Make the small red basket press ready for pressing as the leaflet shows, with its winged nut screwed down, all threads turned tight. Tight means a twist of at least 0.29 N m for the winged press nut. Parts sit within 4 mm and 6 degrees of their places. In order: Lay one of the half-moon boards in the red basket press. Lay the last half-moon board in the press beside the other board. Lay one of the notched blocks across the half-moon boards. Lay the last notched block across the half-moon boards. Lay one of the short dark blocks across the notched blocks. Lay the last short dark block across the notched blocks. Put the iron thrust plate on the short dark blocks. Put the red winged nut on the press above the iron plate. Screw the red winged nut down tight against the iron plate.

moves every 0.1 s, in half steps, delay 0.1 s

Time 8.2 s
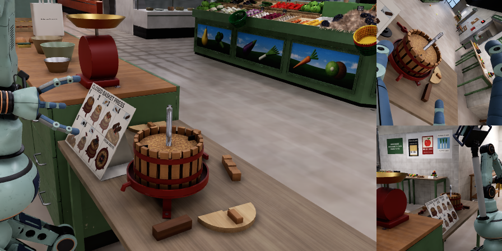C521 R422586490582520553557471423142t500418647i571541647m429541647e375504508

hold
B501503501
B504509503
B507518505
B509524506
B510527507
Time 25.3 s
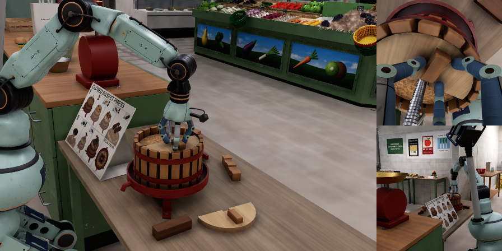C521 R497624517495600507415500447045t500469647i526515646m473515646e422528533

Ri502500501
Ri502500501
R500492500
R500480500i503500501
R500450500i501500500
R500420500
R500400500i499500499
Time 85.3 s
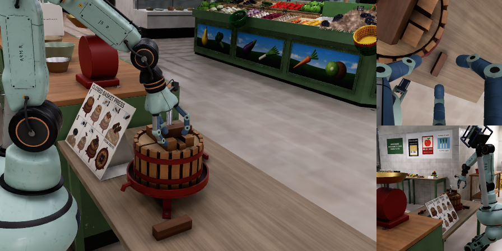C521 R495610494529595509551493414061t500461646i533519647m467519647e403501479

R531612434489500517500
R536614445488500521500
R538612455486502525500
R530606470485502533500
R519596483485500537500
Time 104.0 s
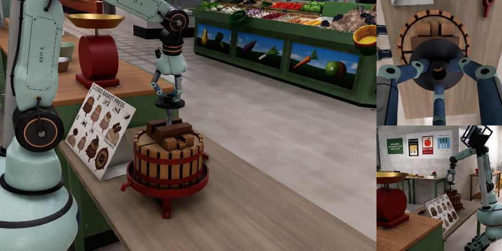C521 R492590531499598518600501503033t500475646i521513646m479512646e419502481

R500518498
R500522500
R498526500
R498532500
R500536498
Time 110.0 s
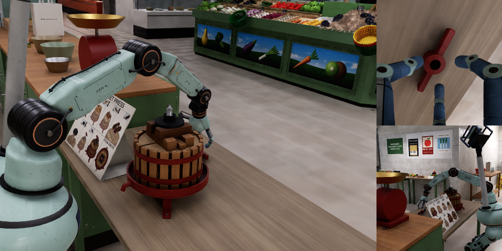C521 R522667608507596528586480547056t500464646i531518646m469518647e468561536

R500540500t500504500i496498500m504497500
R500526500t500504500i496498500m504498500
R500514500t500503501i498498501m502498501
Rt500504501i497498501m503498501
Rt500504500i496497500m504498500
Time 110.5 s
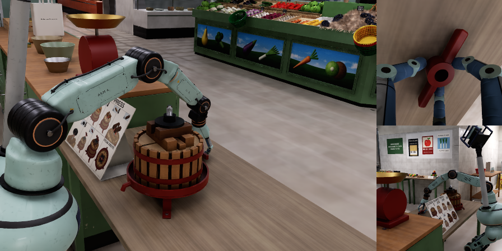C521 R522674608507596528586480547044t500470647i526515646m474515646e469565537

R500500500t500505500i496497500m505498500
Rt500501500i495497500m505497500
Ri495497500m500499500
Rt500508497i492495496m508495496
Rt500519492i480487489m520488489
Rt500526488i471483481m529483482
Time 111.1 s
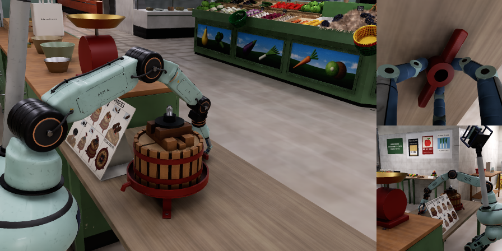C521 R522674609507596528586480547038t500472647i523514647m478513647e469565537

Rt500524489i472483483
hold
Rt500519492i477486487m523484487
R500498500500498498500
R500496500m522484487
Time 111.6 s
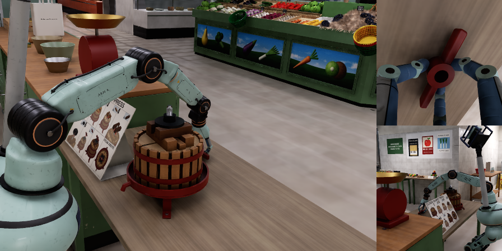C521 R522674609508596528585479548035t500474646i522513646m479514646e469565537

R498488496502498494500i477487488
R497478490503496490500
R494462477503490482500t500522490i475486486m526483485
R490446467504484476500t500525488i472484483m529482482
R487430457502482474500t500527486i469483480m531480479
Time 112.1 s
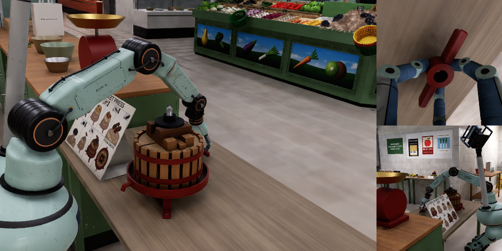C521 R521668605516594531580469552035t500474646i521512646m478513646e467557535

R488422453500480472500
R486410449500478472500
R486400447498476476500
R484396445493476481500
R484394445491476485500
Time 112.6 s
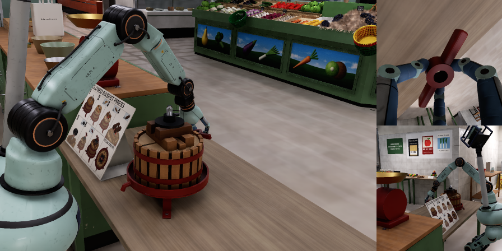C521 R517641590532588536555452568034t500474646i521512646m478513646e454528519

R482392442491476491500
R479392438488476497500
R475390434488474499500
R473392432488474499500
R473396432488474501500
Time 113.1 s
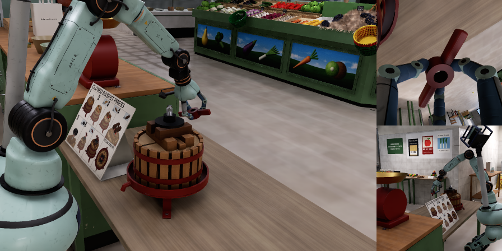C521 R512615575529589535536455582034t500474646i521512646m478513646e442513503

R471398428488472505500
R468408423487472511500
R464416417487470517500
R459432413486470523500
R457448410486468527500
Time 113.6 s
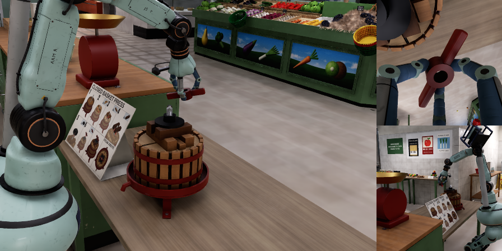C521 R503591553512594530516468593034t500474646i521512646m478513646e428504488

R460468417488470529500
R465486427490472527500
R474502444492478525500
R483512461492484521500
R492514479495490514500
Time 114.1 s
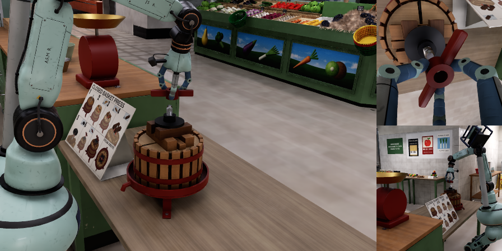C521 R492587533483596521499479598034t500474646i521513646m478513646e425504485

R497510492498494506500
hold
R500498500500500502500
hold
hold
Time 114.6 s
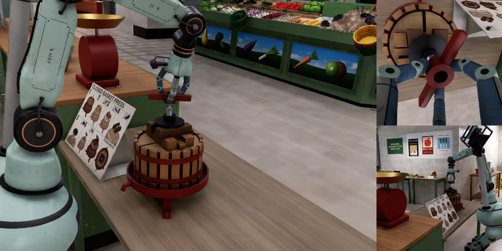C521 R492589531478596519496480598034t500474646i521513646m478513646e428504486

R500498500498500498500
R498500500
R498502500498500498500
R498502500496500498500
R498504500
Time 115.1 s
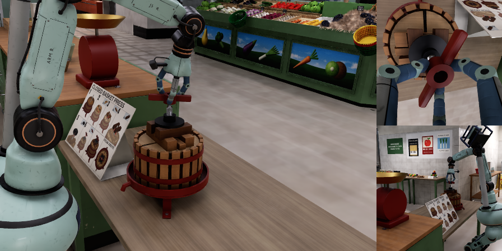C521 R491590531480596517496482598034t500474646i521513646m478513646e428504486

R500508500500500498500
R500512500
R500516500
R500518500
R500518500
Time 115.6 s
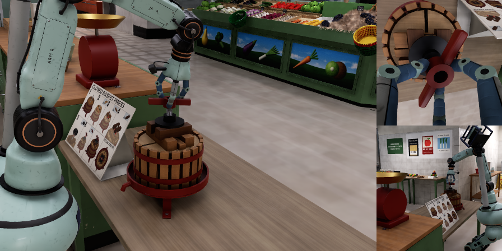C521 R491593531480597517496482598034t500474646i521513646m478513646e428504486

R500512500
R500508500i470483481m531479479
R500504500500504500500
R500502500500514500500
R500502500500542500500
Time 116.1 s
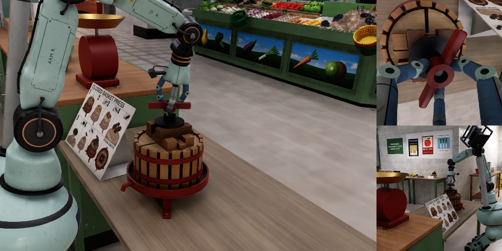C521 R491596531482597517500482598034t500474646i521512646m478513646e429504486

R498502498500570500500
R498502498500590500500
R498502500500604500500
R498504500500608500500
R498504500500608500500
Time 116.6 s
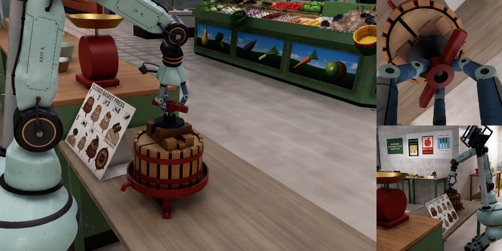C521 R491596531499597525567482572034t500474646i521512646m479513646e420502482

R498504500502606500500
R498504500502606500500
R498504500500600500500
R498504500500594500500
R500504500500570500500t499526487i470484481m530477478
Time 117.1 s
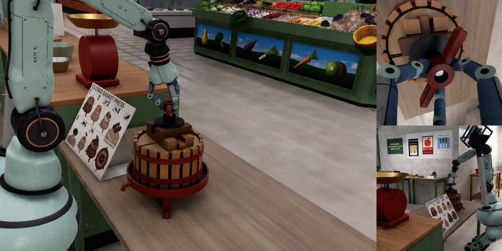C521 R491596531521596515597481484034t500475646i521512646m479514646e412501477

R500504498500540500500
R500504498500520500500
hold
hold
R502500496t499521490i475487486m525482484
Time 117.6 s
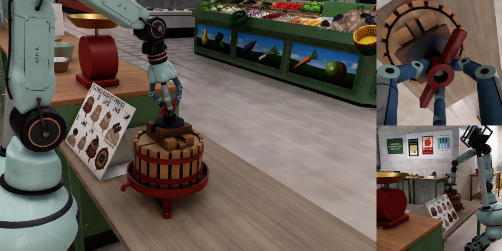C521 R491596532525596510589481458034t500474646i521512646m479513646e412501476

R502498498496500498500t500508497i490495496m510492496
R500496500490500493500t500499500i501501500m500501500
R496492500485500489500t500498500i502502500m498502500
R494486504479496482500t500496500i504502500m496503500
R493482510476490478500t500485500i514508500m485508500
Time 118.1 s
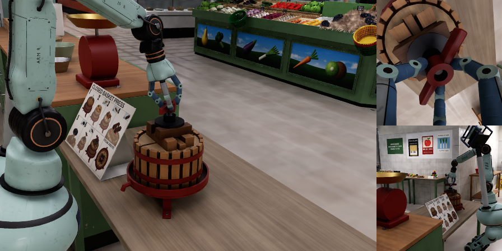C521 R491595532531595502587472460040t500471646i524514647m477515647e413501476

R496482520476478474500t500472500i528515499m472515499
R504484532478464474500t500476500i525514499m474514499
R523488546484448479500t500486500i515509499m485508499
R546490552489438483500i504503500m496502500
R565494537497436490500
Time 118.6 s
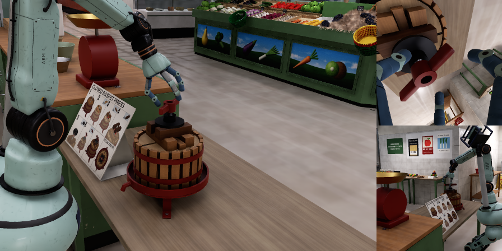C521 R494590540552586499586448496098t500444647i549528646m450529646e415501475

R577498516500436496500
R569496485500446500500i499499500
R555496456500456498500
R535498432500464498500t500501500
R498498416502472498500
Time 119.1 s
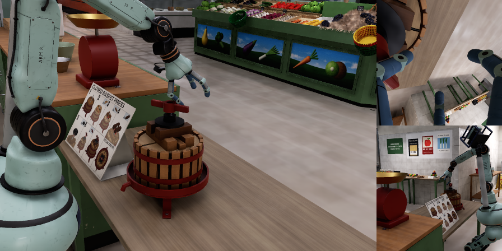C521 R511589539548584524575446538094t500447647i548528647m451529647e415501479

R464496421502482498500
R432496443500490498500
R413498477498496500500
R411500515
R426500553t500498500
